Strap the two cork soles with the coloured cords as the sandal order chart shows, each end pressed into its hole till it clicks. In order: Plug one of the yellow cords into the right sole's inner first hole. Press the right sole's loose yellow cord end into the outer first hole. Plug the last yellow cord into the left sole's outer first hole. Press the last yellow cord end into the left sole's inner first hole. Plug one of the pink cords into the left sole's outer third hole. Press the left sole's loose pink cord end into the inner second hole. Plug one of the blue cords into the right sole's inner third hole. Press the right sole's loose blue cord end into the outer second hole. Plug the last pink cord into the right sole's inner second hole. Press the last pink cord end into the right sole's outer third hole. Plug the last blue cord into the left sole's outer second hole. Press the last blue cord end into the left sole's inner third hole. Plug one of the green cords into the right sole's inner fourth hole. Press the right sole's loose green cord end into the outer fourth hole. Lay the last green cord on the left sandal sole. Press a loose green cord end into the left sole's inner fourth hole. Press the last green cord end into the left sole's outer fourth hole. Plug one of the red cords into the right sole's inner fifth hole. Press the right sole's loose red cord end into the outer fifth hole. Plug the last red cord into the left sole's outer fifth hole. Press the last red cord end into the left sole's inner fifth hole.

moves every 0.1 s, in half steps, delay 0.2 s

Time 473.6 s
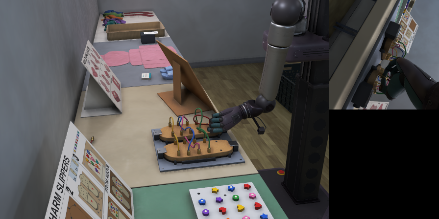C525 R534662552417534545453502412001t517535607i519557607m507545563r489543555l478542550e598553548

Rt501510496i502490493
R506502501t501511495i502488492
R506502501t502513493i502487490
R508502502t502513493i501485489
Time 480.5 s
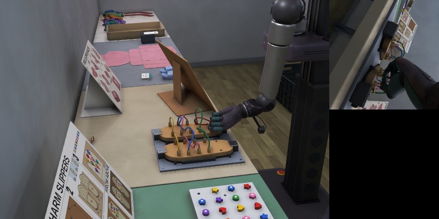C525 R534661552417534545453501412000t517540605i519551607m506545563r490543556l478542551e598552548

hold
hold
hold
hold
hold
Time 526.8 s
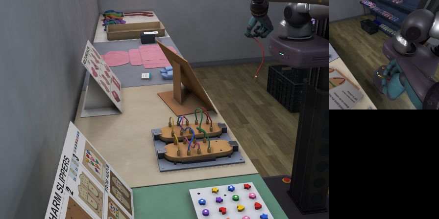C525 R581587595463589529583517553000t515535606i519557607m507545562r490544556l478542550e658542530

hold
hold
hold
hold
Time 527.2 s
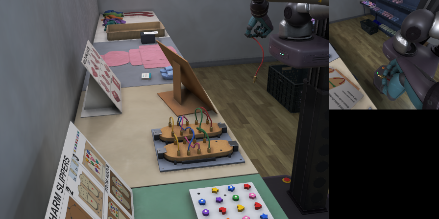C525 R581587595463589529583517553000t515535606i519557607m507545562r490544556l478542550e658542530

R509470496484498500500e508478510
R514446485467496501500e507464514
R505450458446494503500e502444519
R490478434436494504500t501508497i502491495m500500501
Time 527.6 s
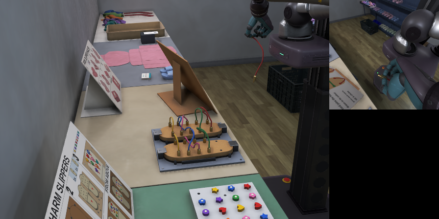C525 R581584594463590525583520552000t515535606i519557608m507545562r490544556l478542550e659539531

R474506421427496506500t501509495i502489493
R471520420425498508500t501508497i501491495
R471528426423500508500t501509495i499491494
R472530432423502508500t502511495i499490494
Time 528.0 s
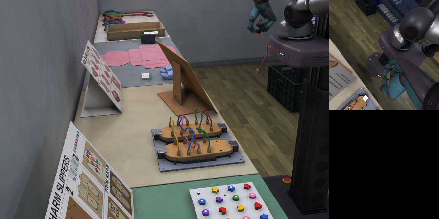C525 R580581584461592495581537546000t515536606i521556608m507545563r490544556l478542550e658530534

R473532437423506508500t503513493i502487491
R474532441423508506500t503514492i503485489
R476534443423512506500t504516492i504484488e426408557
R477534446423514504500
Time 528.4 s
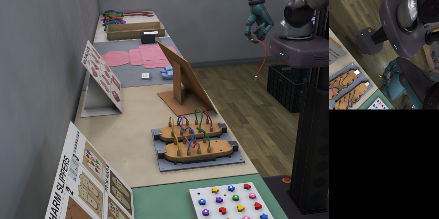C525 R575585570457579456579556524000t514536606i518556608m507545563r490544556l478542550e652516540

R479536448426518502500
R480534451429520499500t504515492e368448549
R480534453431524497500e358478532
R480534453434526494500e352510513
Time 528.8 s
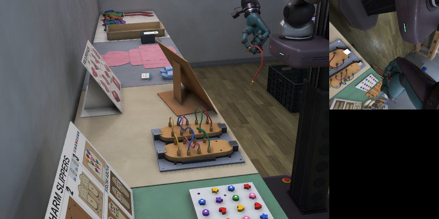C525 R571590559451553430579561491000t514536606i518556608m507545563r490544556l478542550e637502549

R482536453435530490500e349536499
R482538451436534484500e344542511
R480542451439538478500e346542530
R481542449442542473500e353540545
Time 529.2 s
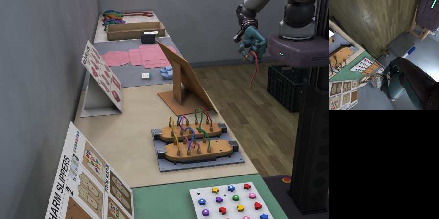C525 R566595548440522423576546454000t514536606i518556608m507545563r490544556l478542550e607503553

R481544447450546466500e378542541
R482546443458550460500e411546521
R484548443467552454500
R486548444476552450500
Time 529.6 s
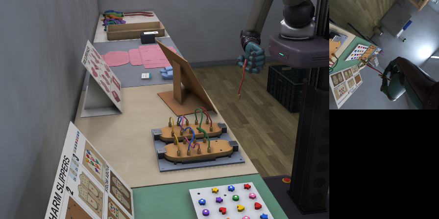C525 R561602540424510436565516426000t514536606i518556608m507545563r490544556l478542550e586510559

R487548446485552448500
R489548448494552445500e525482499
R490548451502554443500e542466503
R492548453509554442500t503514493i504483487
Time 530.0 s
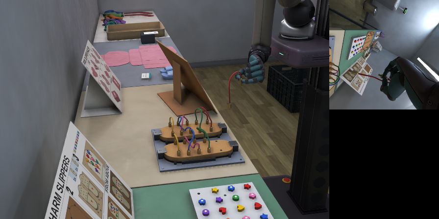C525 R557611531413525459540490409000t514536605i519556608m507545563r490544556l478542550e584511559

R497550456512554443500
R499550459516554444500
R502550462520552447500
R506548464519548451500
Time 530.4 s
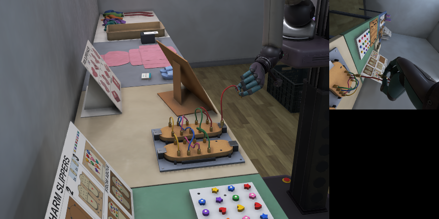C525 R555620524417554488506487401000t514536605i519556608m507545563r490544556l478542550e592505560

R509534475514534464500
hold
hold
R503500503500502498500t502512495i503485488
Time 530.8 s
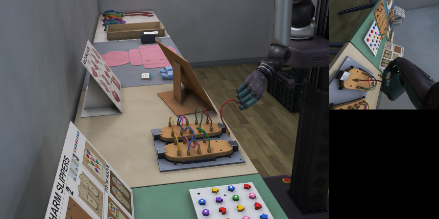C525 R556628520432572512480498402000t514536605i519556608m507545563r490544556l478542550e596503559

Rt502508497i503488491m500500499
Rt502505499i502492494
hold
hold
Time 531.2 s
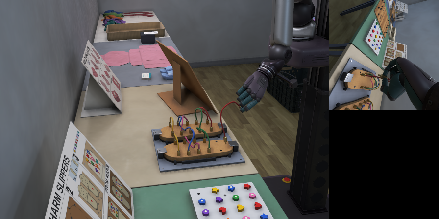C525 R556629519435574515477500403000t514536605i519556608m507545563r490544556l478542550e597502559

hold
hold
hold
hold
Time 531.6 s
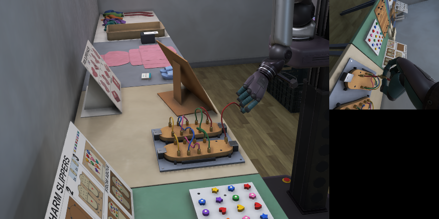C525 R557629519435574515477500403000t514535606i521556608m507545562r490544556l478542550e597503559

hold
hold
R494498511500514500500
R486498519500530500500
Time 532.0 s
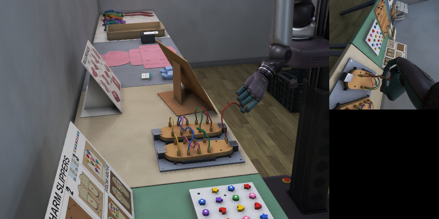C525 R556629519435574515477500403000t514535606i521556608m507545562r490544556l478542550e596503559

R478502524502542502500
R478506524501546504500
R483512521503542505500t503507497i500492494m500500501
R488518516503536507500
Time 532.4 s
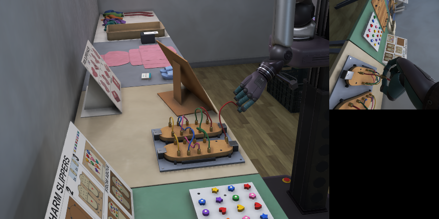C525 R554629522437574524465500406000t514535606i521556608m507545562r490544556l478542550e598503557

R492528508505524507500i500492495
R495538503506514510500t502507498
R496548499508504512500
R495558497509498514500
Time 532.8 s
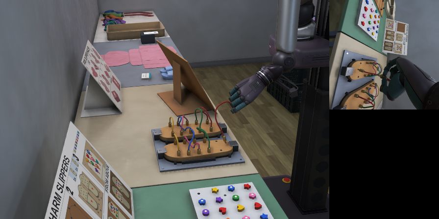C525 R552633525442571539444500417000t515535606i520556608m507545563r490544556l478542550e600509550

R491564494511496517500
R484570490510494519500
R476574487510492519500
R468574487509490516500
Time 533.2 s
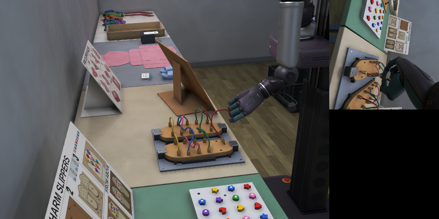C525 R550643524436564543444500417000t515535607i520556608m507545563r490544556l478542550e599522540

R462566488506492511500
R459556489t501508497i500491494
R457542491500498500500t501507497i500492494
R458528495
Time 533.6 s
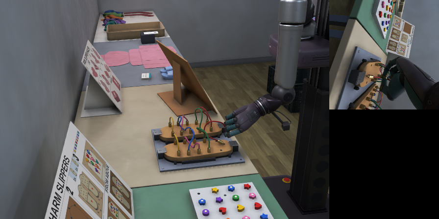C525 R544655522429556543448500414000t515535607i520556608m507545563r490544556l478542550e597537534

R470514497498500498500
R485506501498500498500
hold
hold
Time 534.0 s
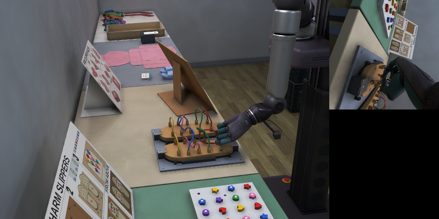C525 R538659521429556543448500414001t515535607i519556608m507545563r490544556l478542550e595540534

hold
hold
hold
R504500493505502513500
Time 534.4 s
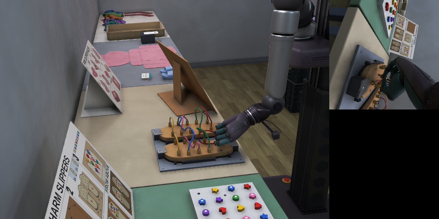C525 R537660520430557542448500414000t515535606i519556608m507545563r490544556l478542550e594540534

R507502485512504527500
R511508478519506537500
R511510478519506537500i502491494
R509510486512504527500
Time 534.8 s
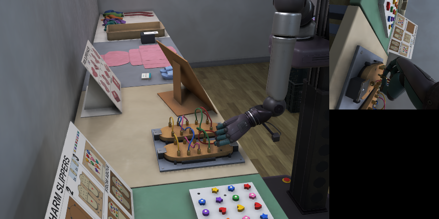C525 R537660519426549545447499415000t515535606i519556608m507545563r490544556l478542550e598546531

R505508495
R502508500t501507497
R502506502
R502506500
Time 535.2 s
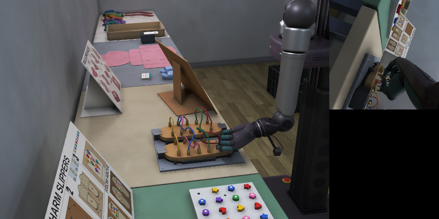C525 R538661516421535550446497416000t515535606i519556608m507545563r490544556l478542550e602554528

R504504501
hold
R505502503
R508502502t501508496i502490493
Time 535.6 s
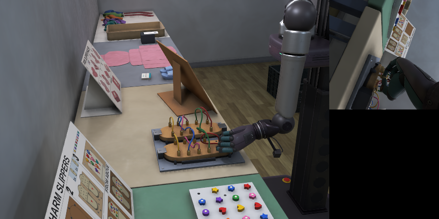C525 R538662516421534550446497416000t515535606i519556608m507545563r490544556l478542550e602555528

R508502500t502510495i503488492
R508502500t502512494i503487491
R506502499t502513493i503485489
R506502499t503515492i504484488
